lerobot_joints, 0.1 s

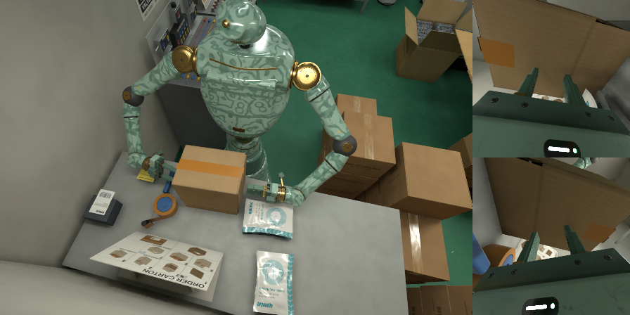R joints 38 58 -75 73 -25 78 89, 414 -245 135, 19 98 -5, -46 13 88, 50. L joints 48 47 -88 81 -14 62 117, 407 107 142, 8 -100 1, 1 -1 -100, 50. Torso joints 450. Base. Camera 801 159 1148, -47 -13 -87, -23 97 -2
{"right_j1.pos": 38.5, "right_j2.pos": 57.7, "right_j3.pos": -74.7, "right_j4.pos": 72.6, "right_j5.pos": -25.2, "right_j6.pos": 78.0, "right_j7.pos": 88.7, "right_grip.pos": 45, "left_j1.pos": 47.8, "left_j2.pos": 47.1, "left_j3.pos": -88.3, "left_j4.pos": 80.8, "left_j5.pos": -13.8, "left_j6.pos": 62.3, "left_j7.pos": 117.0, "left_grip.pos": 45, "t1.pos": 449.9, "forward.pos": 0.0, "left.pos": 0.0, "turn_left.pos": 0.0}

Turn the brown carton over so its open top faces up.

{"right_j1.pos": 45.4, "right_j2.pos": 52.6, "right_j3.pos": -80.5, "right_j4.pos": 63.6, "right_j5.pos": -33.1, "right_j6.pos": 90.8, "right_j7.pos": 99.3, "right_grip.pos": 45, "left_j1.pos": 47.8, "left_j2.pos": 47.1, "left_j3.pos": -88.3, "left_j4.pos": 80.8, "left_j5.pos": -13.9, "left_j6.pos": 62.4, "left_j7.pos": 116.9, "left_grip.pos": 45, "t1.pos": 449.9, "forward.pos": 0.1, "left.pos": 0.0, "turn_left.pos": 0.0}
